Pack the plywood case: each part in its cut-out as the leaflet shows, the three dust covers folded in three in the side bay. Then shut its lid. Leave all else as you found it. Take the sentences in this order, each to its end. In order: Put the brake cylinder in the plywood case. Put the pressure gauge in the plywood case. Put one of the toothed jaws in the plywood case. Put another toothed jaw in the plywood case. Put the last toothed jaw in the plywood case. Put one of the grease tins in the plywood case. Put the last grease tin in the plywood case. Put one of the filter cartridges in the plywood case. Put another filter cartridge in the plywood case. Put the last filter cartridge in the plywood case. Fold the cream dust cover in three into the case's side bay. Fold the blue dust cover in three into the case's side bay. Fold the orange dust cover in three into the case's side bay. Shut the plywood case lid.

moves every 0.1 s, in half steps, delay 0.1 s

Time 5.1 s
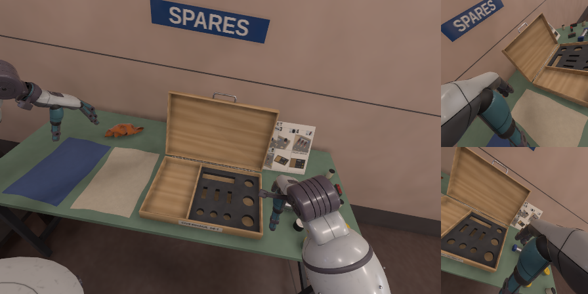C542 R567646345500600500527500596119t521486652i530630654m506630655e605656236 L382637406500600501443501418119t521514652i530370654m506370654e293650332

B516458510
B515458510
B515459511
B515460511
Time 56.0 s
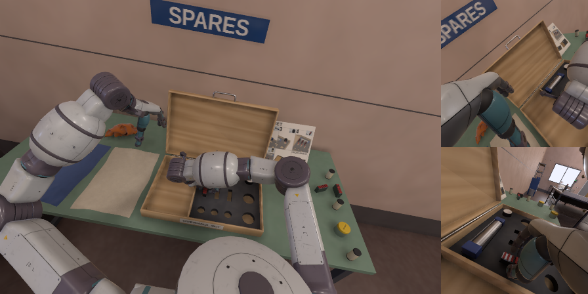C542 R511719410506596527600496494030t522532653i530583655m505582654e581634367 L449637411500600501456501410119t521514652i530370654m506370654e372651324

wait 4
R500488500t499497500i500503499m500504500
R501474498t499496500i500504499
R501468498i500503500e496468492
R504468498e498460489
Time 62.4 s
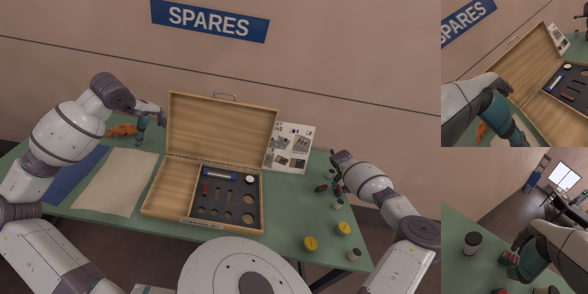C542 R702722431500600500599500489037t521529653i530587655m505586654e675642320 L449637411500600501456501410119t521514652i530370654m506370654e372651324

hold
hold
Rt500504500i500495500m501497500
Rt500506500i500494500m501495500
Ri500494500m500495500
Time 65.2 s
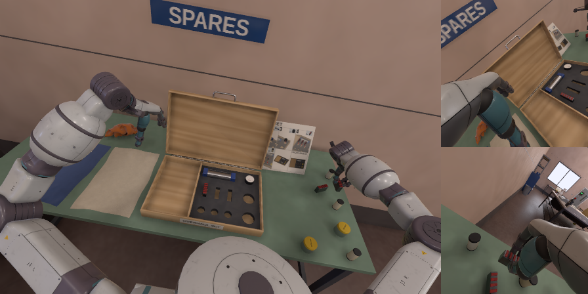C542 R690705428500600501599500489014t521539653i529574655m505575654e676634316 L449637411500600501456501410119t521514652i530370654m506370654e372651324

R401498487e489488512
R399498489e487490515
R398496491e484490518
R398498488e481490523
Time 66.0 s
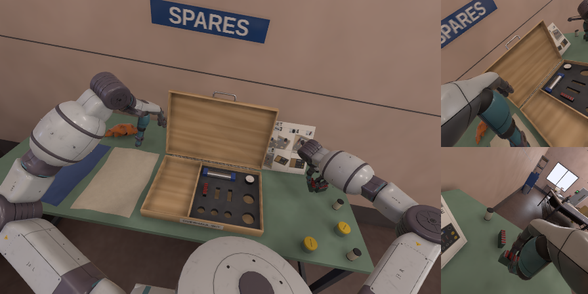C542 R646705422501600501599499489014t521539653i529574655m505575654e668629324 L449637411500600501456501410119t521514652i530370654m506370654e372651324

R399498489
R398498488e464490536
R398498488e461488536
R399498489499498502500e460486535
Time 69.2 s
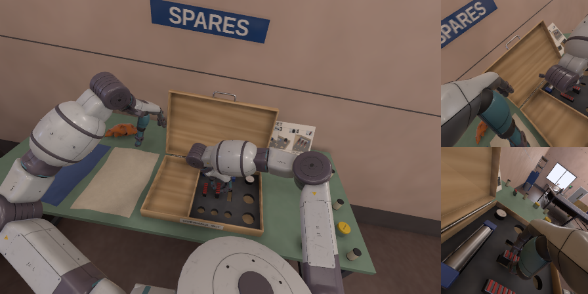C542 R527714409500600500600500490014t521539653i529574655m505575654e592622362 L449637411500600501456501410119t521514652i530370654m506370654e372651324

R499502502
R500502500
hold
hold
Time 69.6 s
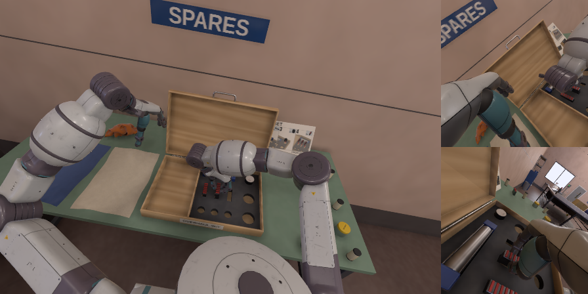C542 R527715409500600500599500489014t521539653i529574655m505575654e592623363 L449637411500600501456501410119t521514652i530370654m506370654e372651324

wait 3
R501498498
R501500498
R501504498
R500504500
R500504500
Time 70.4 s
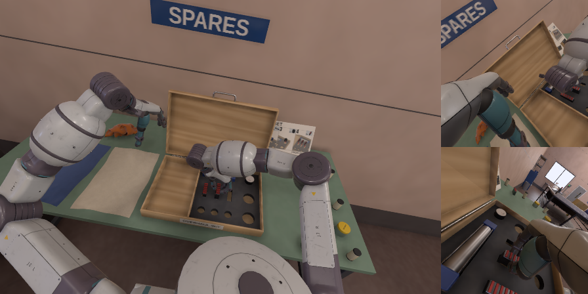C542 R527716409500600500599500489014t521539653i529574655m505575654e592623363 L449637411500600501456501410119t521514652i530370654m506370654e372651324

R498504499
R498506499
R500506500
R500506500
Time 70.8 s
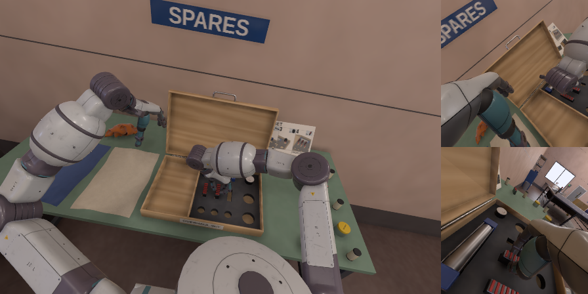C542 R527718409500600500599500489014t521539653i529574655m505575654e592624363 L449637411500600501456501410119t521514652i530370654m506370654e372651324

R500506500
R500506500
R501504498
hold
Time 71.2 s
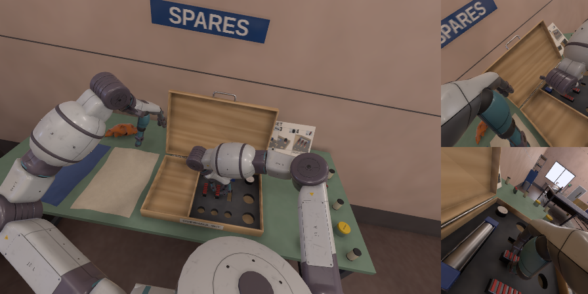C542 R527720409500600500599500489014t521539653i529574655m505575654e592625364 L449637411500600501456501410119t521514652i530370654m506370654e372651324

hold
hold
R500498500t501510497i500493498m500497499
Rt501500500i500499500m500499500
Rt500499500i500501500m500501500
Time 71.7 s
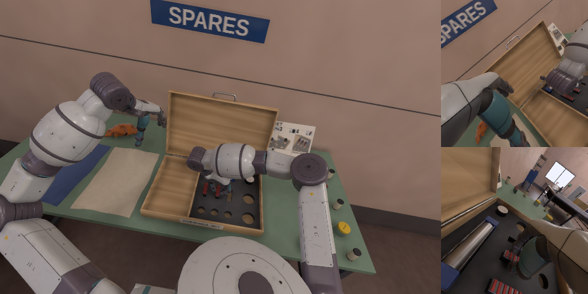C542 R527720409500600500599500489016t521538653i529575655m505575654e592626364 L449637411500600501456501410119t521514652i530370654m506370654e372651324

hold
Rt500500499i500501500m500501500
Rt500499500i500501500m500502500
Rt500496500i500505500m500505500
Rt500494500i500507499m500506500
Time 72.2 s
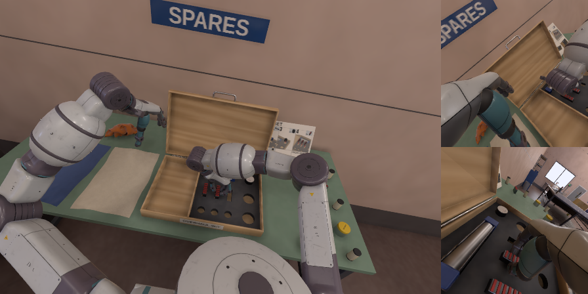C542 R527720409500600500599500489019t521537653i529576655m505577654e592625364 L449637411500600501456501410119t521514652i530370654m506370654e372651324

Rt500496500
Rt500499500i500503500
hold
hold
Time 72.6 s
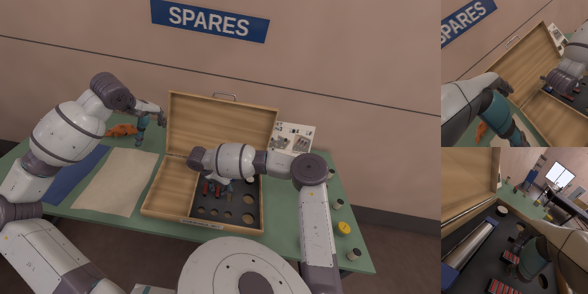C542 R527720409500600500599500489029t521533653i529583655m505583654e592625364 L449637411500600501456501410119t521514652i530370654m506370654e372651324

hold
Rt500501500
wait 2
R500492500
R500482500
R500476500
R500478500
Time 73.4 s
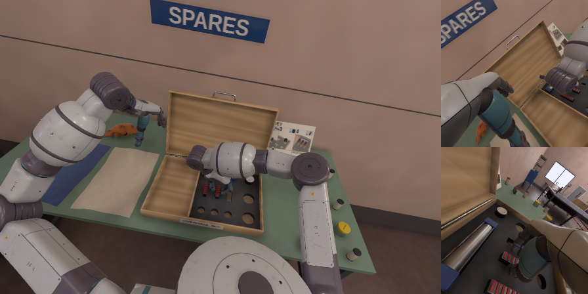C542 R527718409500600500599500489029t521533653i529583655m505583654e592624363 L449637411500600501456501410119t521514652i530370654m506370654e372651324

R500478500
R504476498
R526466494498494499500
R551458490498488499500e551462477
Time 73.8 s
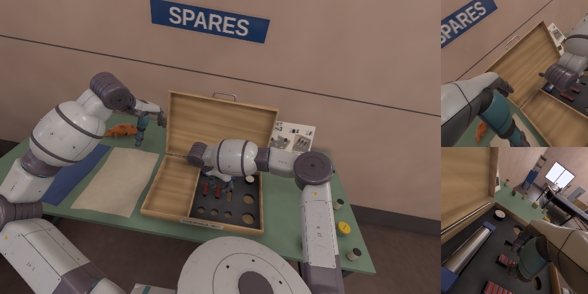C542 R529711408500600500600500490029t521533653i529583655m505582654e595621362 L448637411500600501456501410119t521514652i530370654m506370654e372651324

R564454487500486500500e564454470
R568454485499484502500
R579464483499480502500
R590476481500474500500
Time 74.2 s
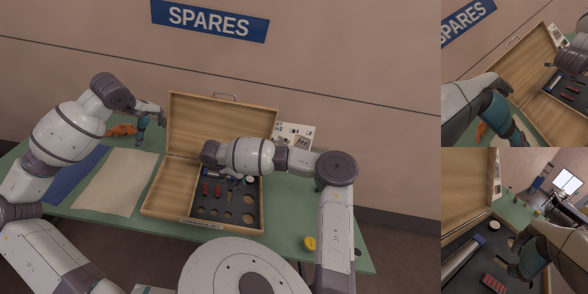C542 R541703406500600500600500501029t521533653i529583655m505583654e606614357 L449637411500600501456501410119t521514652i530370654m506370654e372651324

R598482480498472499500
R600482478498472499500e599480445
R598480480500472500500e599480438
R597480479500472500500e600488434
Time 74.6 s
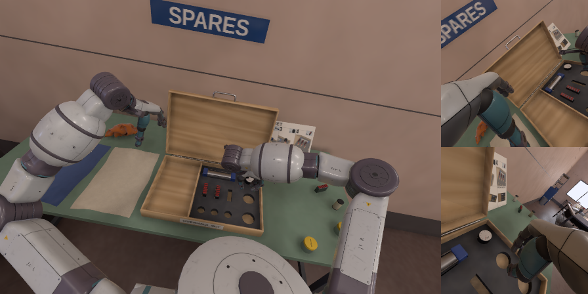C542 R562699402500600500598500521029t521533653i529583655m505583654e627610347 L449637411500600501456501410119t521514652i530370654m506370654e372651324

R597482479501472498500e600496429
R597484479501472498500e601508425
R597482479500472500500e612536423
R600482478498474499500e610546419
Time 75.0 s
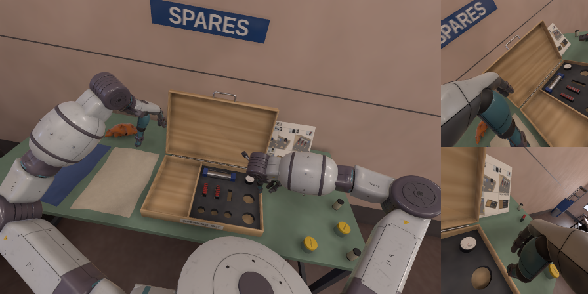C542 R582695398500600500591500541029t521533653i529583655m505583654e649609332 L449637411500600501456501410119t521514652i530370654m506370654e372651324

R600482481500474500500e606556414
R598484480500472500500e600558407
R597482479500472500500e595568403
R597482479500472500500e587576400
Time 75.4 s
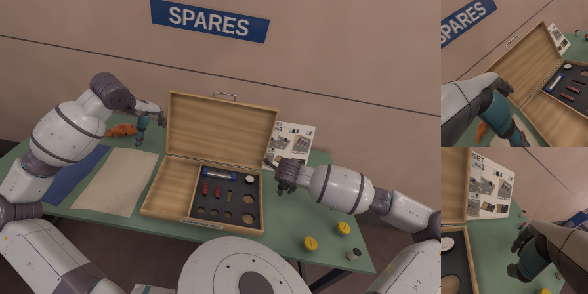C542 R606691393500600500579500561029t521533653i529583655m505583654e677623309 L449637411500600501456501410119t521514652i530370654m506370654e372651324

R598482480500472500500e578584399
R598484480500472500500e568582396
R598484480500472500500e556574395
R591484480502474501500
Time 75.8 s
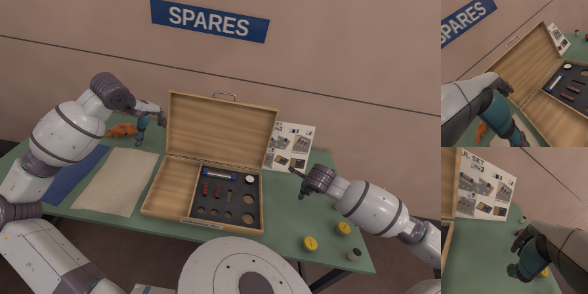C542 R624687389500600499567500574029t521533653i529583655m505583654e689636293 L449637411500600501456501410119t521514652i530370654m506370654e372651324

R558488488502484501500
R521496495
hold
hold
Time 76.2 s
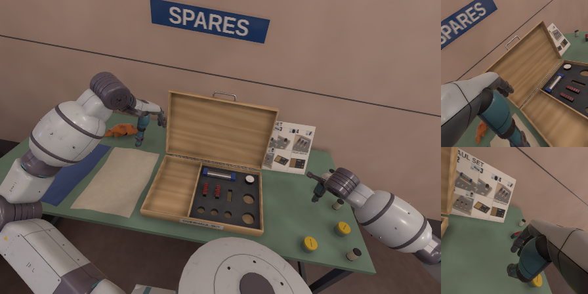C542 R634685387500600500559500581029t521533653i529583655m505583654e695644279 L449637411500600501456501410119t521514652i530370654m506370654e372651324

hold
hold
hold
R497502500
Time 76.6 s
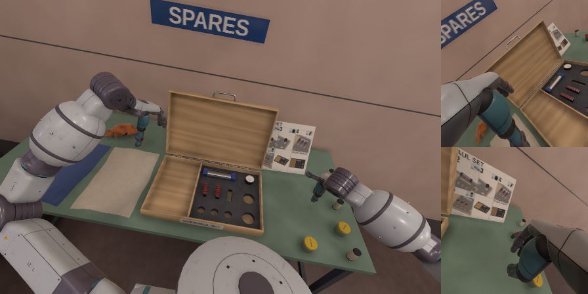C542 R634685387500600500559500581029t521533653i529583655m505583654e695644279 L449637411500600501456501410119t521514652i530370654m506370654e372651324

R492504501499500504500
R487508501499500509500
R486510499498502513500
R480514498497504518500
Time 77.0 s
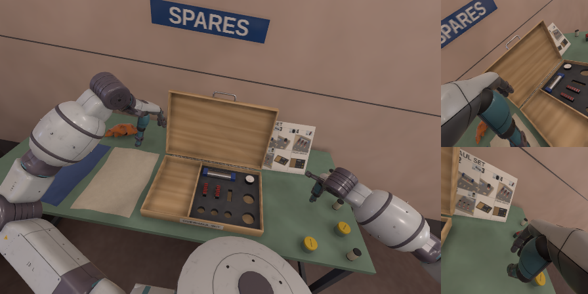C542 R632687387496600499559503580029t521533653i529583655m505583654e694644279 L449637411500600501456501410119t521514652i530370654m506370654e372651324

R474516498496504522500
R468516499496506526500
R466516500495508531500
R461516499495508534500
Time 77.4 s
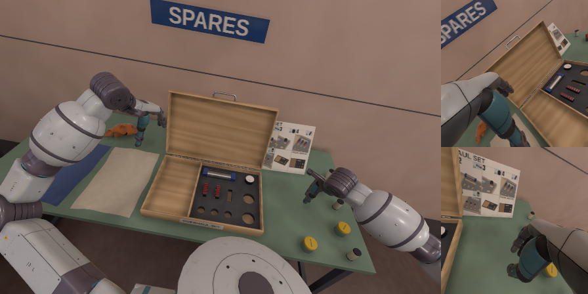C542 R625690387479598497561516578029t521533653i529583655m505583654e695646279 L449637411500600501456501410119t521514652i530370654m506370654e372651324

R457514498493510537500
R452512498492512541500
R450508498492514546500
R448502500489518549500
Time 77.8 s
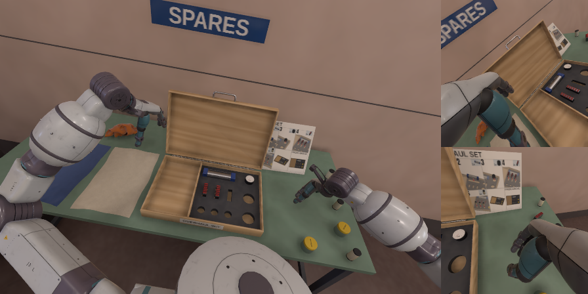C542 R613692386449586494559540570029t521533653i529583655m505583654e695649279 L449637411500600501456501410119t521514652i530370654m506370654e372651324

R447496501487520552500
R447488501485522555500
R449482505482526559500
R454474509480528562500e505526494 Le499500502
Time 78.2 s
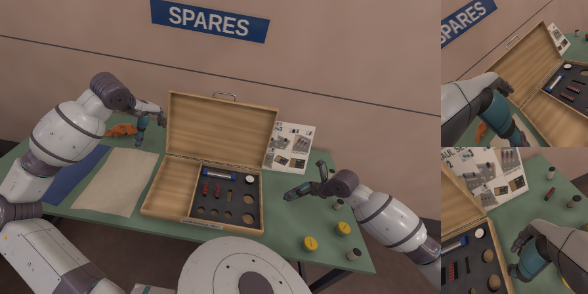C542 R600689387420559497548568555029t521533653i529583655m505583654e696652278 L449637411500600501456501410119t521514652i530370654m506370654e372651324

R459466515477530562500e503528492
R467460518473534564500e502528494
R477452525471536568500
R488450531470538569500
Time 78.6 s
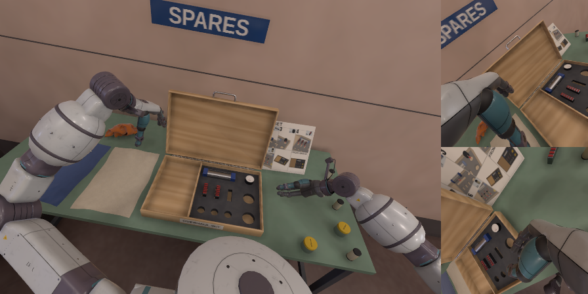C542 R592681390403524509526591534029t521533653i529583655m505583654e696657278 L449636411500600501456501410119t521514652i530370654m506370654e372650323

R500444537467540570500
R516444543461540571500
R528444550459540574500
R545450554456542574500e502526487
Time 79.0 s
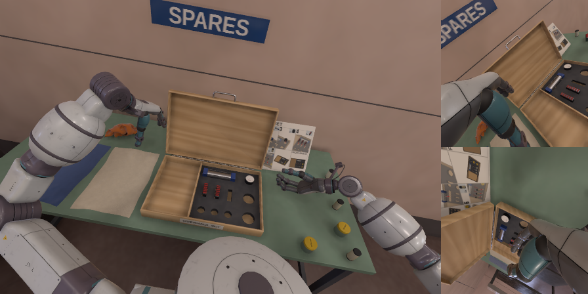C542 R593667400409482537483598506029t521533653i529583655m505583654e697660275 L449637411500600501456501410119t521514652i530370654m506370654e372650323

R559458558455542576500e503528482
R575466559452542576500e503524482
R587476560451542578500
R595488559451540578500
